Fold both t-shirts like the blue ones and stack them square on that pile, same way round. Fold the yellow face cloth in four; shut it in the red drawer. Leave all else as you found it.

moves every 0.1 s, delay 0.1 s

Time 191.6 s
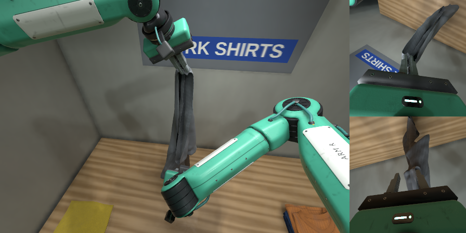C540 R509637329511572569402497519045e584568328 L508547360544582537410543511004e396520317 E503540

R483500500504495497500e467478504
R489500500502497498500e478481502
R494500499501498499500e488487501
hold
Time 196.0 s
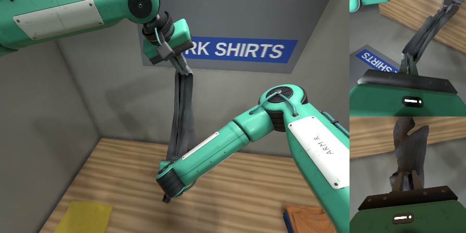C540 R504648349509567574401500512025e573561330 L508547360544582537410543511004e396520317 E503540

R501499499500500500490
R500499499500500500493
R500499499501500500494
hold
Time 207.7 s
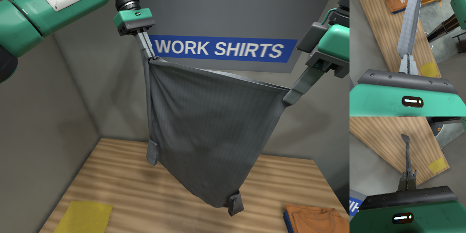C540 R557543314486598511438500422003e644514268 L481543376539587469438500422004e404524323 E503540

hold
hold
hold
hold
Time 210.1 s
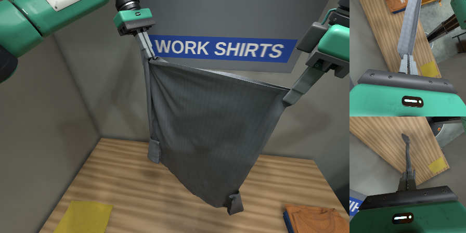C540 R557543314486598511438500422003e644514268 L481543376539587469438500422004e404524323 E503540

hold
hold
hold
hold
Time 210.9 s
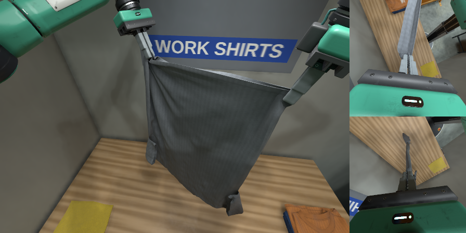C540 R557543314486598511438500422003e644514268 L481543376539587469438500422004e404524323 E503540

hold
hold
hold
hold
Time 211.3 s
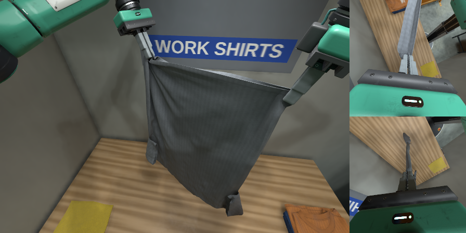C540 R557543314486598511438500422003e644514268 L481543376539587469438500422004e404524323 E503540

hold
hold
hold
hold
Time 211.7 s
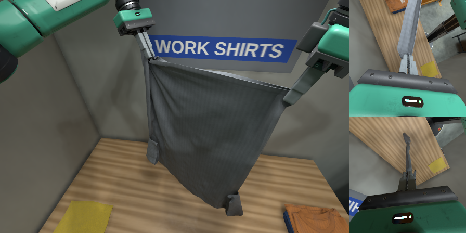C540 R557543314486598511438500422003e644514268 L481543376539587469438500422004e404524323 E503540

hold
hold
hold
hold
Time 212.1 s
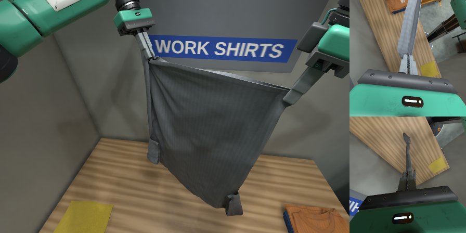C540 R557543314486598511438500422003e644514268 L481543376539587469438500422004e404524323 E503540

hold
hold
hold
hold
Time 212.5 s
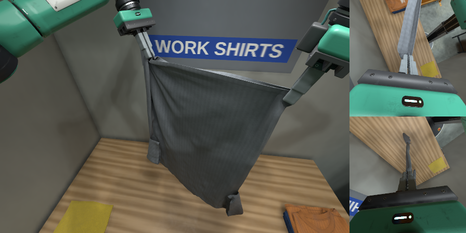C540 R557543314486598511438500422003e644514268 L481543376539587469438500422004e404524323 E503540

hold
hold
hold
hold
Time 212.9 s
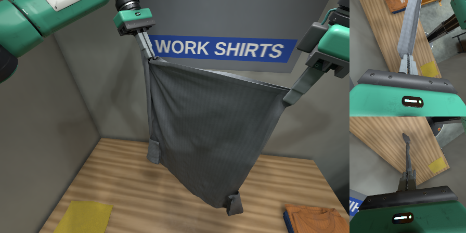C540 R557543314486598511438500422003e644514268 L481543376539587469438500422004e404524323 E503540

hold
hold
hold
hold
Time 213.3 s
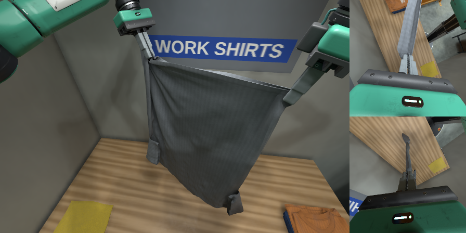C540 R557543314486598511438500422003e644514268 L481543376539587469438500422004e404524323 E503540

hold
hold
hold
hold
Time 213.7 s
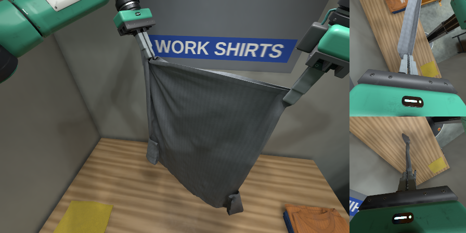C540 R557543314486598511438500422003e644514268 L481543376539587469438500422004e404524323 E503540

hold
hold
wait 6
B500501499
B498506491
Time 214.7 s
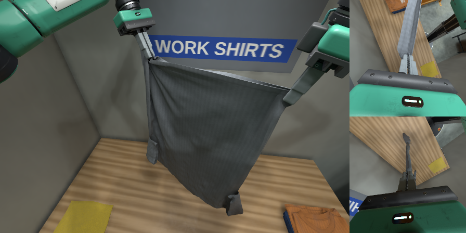C540 R557543314486598511438500422003e644514268 L481543376539587469438500422004e404524323 E503540

B494514479
B491522465
R495497495 B489529454
B486537444
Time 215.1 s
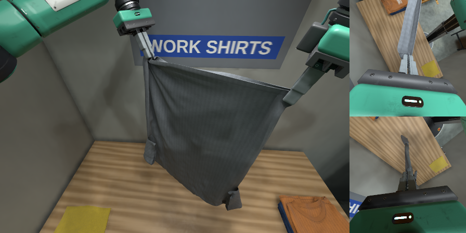C540 R557543314486598511438500422003e644514271 L480543376539587469438500422004e403524321 E503540

B484542436
B484545430
B483547427
B483547428
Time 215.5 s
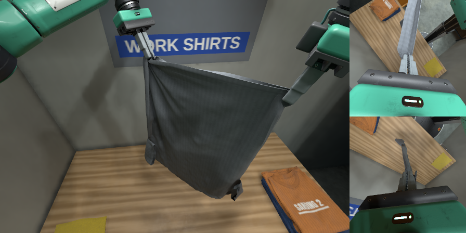C540 R557543314486598511438500422003e644514269 L480543376539587469438500422004e404524324 E503540

B484546428
B485543434
B486538441
B488532450
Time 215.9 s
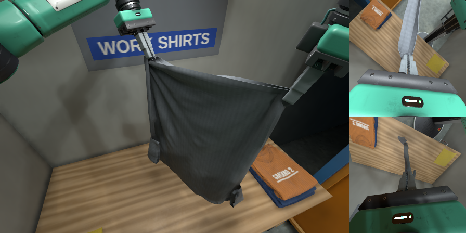C540 R557543315486598511438500422003e645515269 L481543377539587469438500422004e405524324 E503540

B490525461
B493517473
B497508487
hold
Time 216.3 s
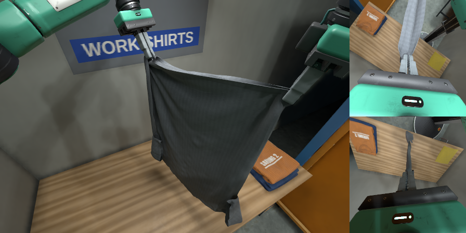C540 R557543315487598511438500422003e645515270 L481543377539587469438500422004e406524324 E503540

hold
hold
hold
hold
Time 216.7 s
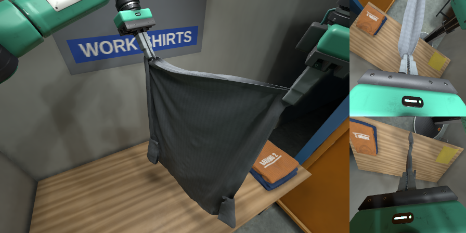C540 R557543314486598511438500422003e644514268 L481543376539587469438500422004e404524323 E503540

hold
L498499498500501500500
hold
hold
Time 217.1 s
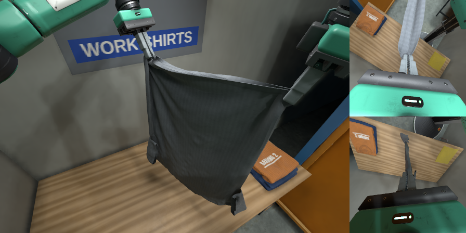C540 R557543314486598511438500422003e644514269 L481543376539587469437500422004e405524324 E503540

hold
hold
hold
hold
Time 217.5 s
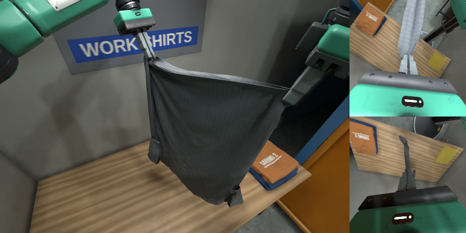C540 R557543314486598511438500422003e644514268 L481543376538587468437500422004e404524323 E503540

hold
R498499498 L498499498
R497499497 L497499497
R494499496 L494499496
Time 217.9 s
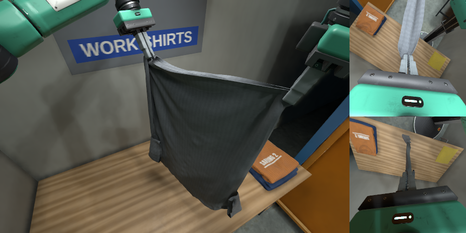C540 R557543314486598511438500422003e644514269 L480543376538587468437500422004e404524323 E503540

R492499495500501499500 L491499495501501501500
R489499493499501499500 L488499493
R486499492499501499500 L486499492501501501500
R483499491499501499500 L483499492502501502500
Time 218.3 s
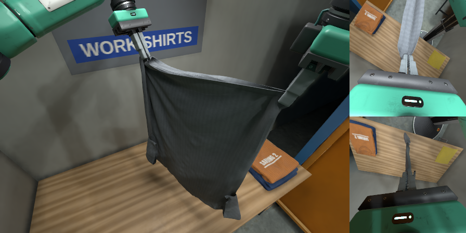C540 R553543312488599510437500423003e641512271 L476543374537588469436500423004e400524322 E503540

R481499490499501498500 L481500492502501502500
R479500488498501498500e484485509 L479500490502502502500
R476500487498501498500e482483509 L477500489502502502500
R473499486498502498500e479482512 L474499489502502503500
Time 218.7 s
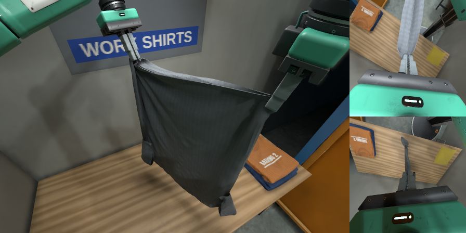C540 R544543308491599508435500424003e635505274 L467543370534590471435500424004e393524318 E503540

R470499485498502498500e476481514 L472499489502502503500
R467500483498502498500e472480514 L470500489503502503500
R464500482498502498500e468479514 L469500489503502503500
R461500481497502498500e463478514 L468500489503502504500
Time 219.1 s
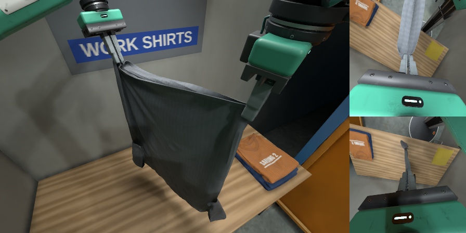C540 R530544301495600505433500426003e623495279 L455543366529592474433500426004e383525312 E503540

R459500481497502497500e459477514 L468500489503503504500
R459501480497502497500e457479513 L469500490503503504500
R459501480497503498500e456481511 L469500491504503504500
R458501480497505498500e454482509 L471500492504505503500e485498486
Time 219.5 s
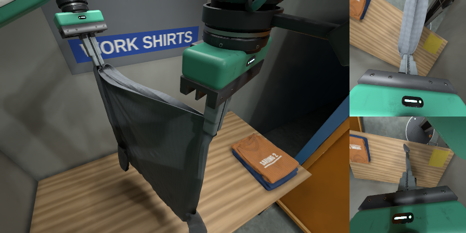C540 R512544293500600500430500429003e604485284 L441544362523595478430500429004e375526306 E503540

R457501480497507498500e452484507 L472500493503506503500e488493485
R457501481497507498500e451487505 L472500494503507503500e490492485
R457501482497507498500e451489504 L472500496503508503500e491492486
R457501483497507499500e452491503 L474500498503508503500e492495488
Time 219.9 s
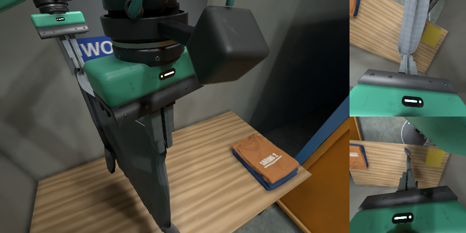C540 R492545286504600495423500436003e581478286 L428545360517597480423501437004e370523298 E503540

R458501484497507499500e453494501 L476501499503507503500e493495489
R462502485497506499500e456497500 L478501499503506503500e494495490
R464501486497506499500e459499500 L481500500503506503500e495497492
R467501487497506499500e462501499 L483499500503506502500e497496493
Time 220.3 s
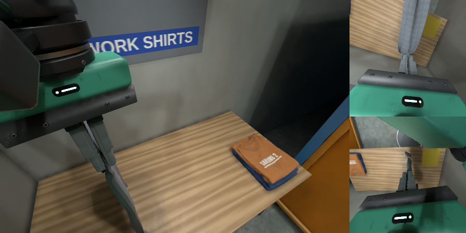C540 R476546280506599491418500443003e567476285 L418546361512598483417500444004e368521294 E503540

R470501489498505499500e466503499 L484499501503505502500e498494492
R474501490498504499500e469503499 L487499501502504502500e498497495
R477500491499503499500 L489500501502504502500e498500498
R480500492499503500500 L491500501502503501500
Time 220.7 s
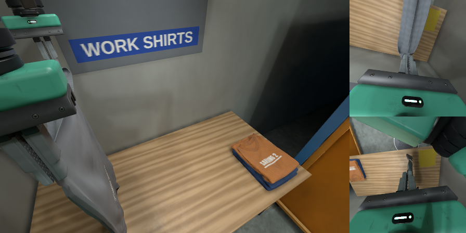C540 R461547276508599487413500450003e548476283 L410547362508599486413500451004e366520290 E503540

R483501493499503500500 L492499500501503501500
R487500494499502500500 L494499500501502501500
R490500495499502500500 L497499500501502501500
R494500496 L499499499
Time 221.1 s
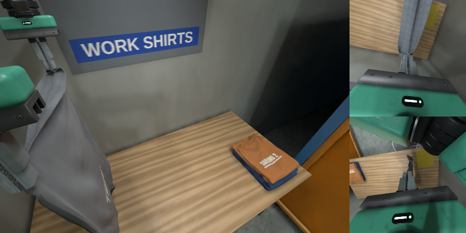C540 R454547274508599485412500453003e541478283 L407547363507599487411500454004e365520290 E503540

R498499497 L500499499
hold
R501499498
hold
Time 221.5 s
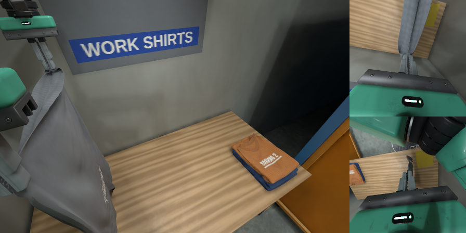C540 R453547273508599485411500454003e540478283 L406547363506599487411500454004e365520290 E503540

hold
hold
hold
R503499498 L502498498
